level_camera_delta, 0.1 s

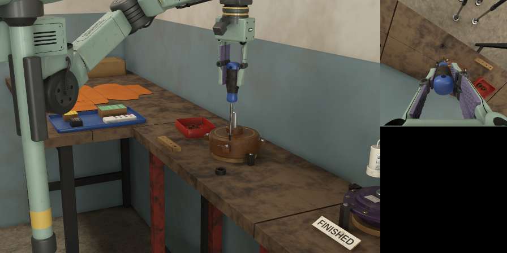R 107 242 1248, -2 100 1, -82 -2 57, 31. Base. Camera 1282, 0 28 96, 100 0 0

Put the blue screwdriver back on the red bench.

R511504476499449503491 B500500500
